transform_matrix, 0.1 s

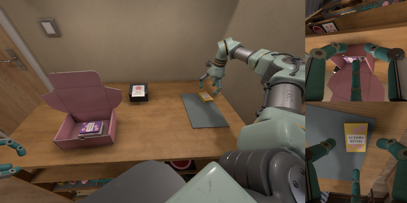R 406 -672 99, 0 0 -100, -76 -65 0, 87, tips 0 -51 147, 45 26 146, -45 25 146. L 442 227 151, 3 -42 -91, 28 87 -40, 38, tips 0 27 147, 23 -13 146, -23 -14 147. Base. Head -33 42. Camera 95 -47 530, 62 -41 -67, -55 -84 0
right matrix: 0.650 -0.760 0.001 0.406 -0.760 -0.650 0.000 -0.672 0.001 -0.001 -1.000 0.099; gripper: 0.087; thumb: 0.000 -0.051 0.147; index: 0.045 0.026 0.146; middle: -0.045 0.025 0.146
left matrix: -0.961 0.276 0.031 0.442 0.237 0.875 -0.422 0.227 -0.143 -0.398 -0.906 0.151; gripper: 0.038; thumb: 0.000 0.027 0.147; index: 0.023 -0.013 0.146; middle: -0.023 -0.014 0.147
base: 0.000 0.000 0.000
head: -0.577 0.733

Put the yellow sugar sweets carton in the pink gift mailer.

right matrix: 0.651 -0.759 0.001 0.406 -0.759 -0.651 0.000 -0.673 0.000 -0.001 -1.000 0.084; thumb: 0.000 -0.052 0.147; middle: -0.045 0.026 0.146
left matrix: -0.961 0.276 0.031 0.442 0.237 0.875 -0.423 0.227 -0.144 -0.399 -0.906 0.151; index: 0.024 -0.014 0.147
head: -0.575 0.733
